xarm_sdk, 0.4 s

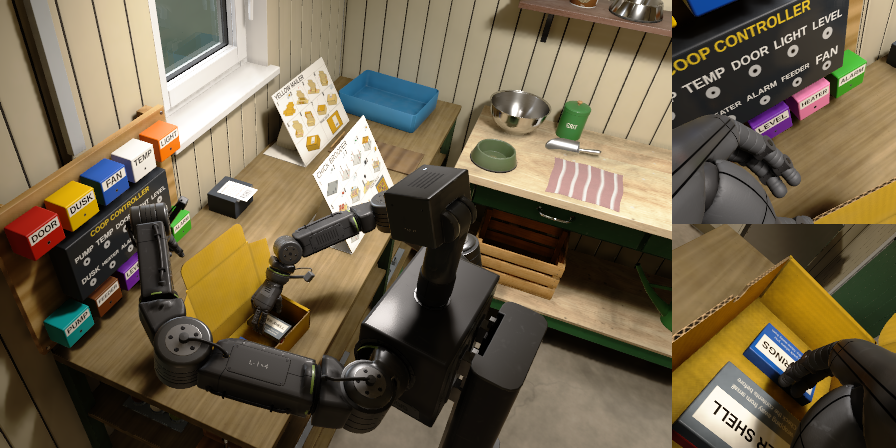R 486 -58 51, 0 0 -100, 1 100 0, 71, tips 12 -3 104, 20 81 105, 6 81 105, -8 34 55, -19 34 49. L 636 94 331, -25 -42 -87, -96 1 27, 22, tips 13 -22 105, 20 -56 106, 5 -56 105, -8 -33 55, -18 -33 50. Base. Camera -130 708 1210, 38 -67 -64, -84 -54 6
right.set_servo_cartesian([486.2, -58.4, 50.8, 179.9, 0.0, 179.5])
right.set_gripper_position(748)
right.move_thumb(12.5, -2.8, 104.4)
right.move_index(20.0, 80.7, 105.2)
right.move_middle(5.5, 80.8, 105.2)
right.move_ring(-8.3, 34.2, 55.1)
right.move_little(-18.5, 33.7, 49.2)
left.set_servo_cartesian([635.6, 93.9, 330.9, 162.9, -24.1, -83.3])
left.set_gripper_position(232)
left.move_thumb(12.9, -21.8, 104.5)
left.move_index(19.9, -56.5, 105.6)
left.move_middle(5.2, -56.4, 105.0)
left.move_ring(-8.3, -33.4, 55.4)
left.move_little(-17.5, -32.7, 49.8)
base.move(0.0, 0.0, 0.0)

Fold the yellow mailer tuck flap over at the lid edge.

right.set_servo_cartesian([485.5, -58.4, 84.2, 180.0, -0.1, 179.5])
right.set_gripper_position(436)
right.move_thumb(12.6, 13.5, 104.5)
right.move_index(19.9, 64.1, 105.2)
right.move_middle(5.5, 64.8, 105.2)
right.move_ring(-8.3, 34.5, 55.2)
right.move_little(-17.6, 32.7, 50.2)
left.set_gripper_position(233)
left.move_thumb(13.0, -21.5, 104.6)
left.move_index(19.9, -56.4, 105.6)
left.move_middle(5.1, -56.2, 105.6)
left.move_ring(-8.3, -33.1, 55.3)
left.move_little(-17.8, -32.2, 49.8)
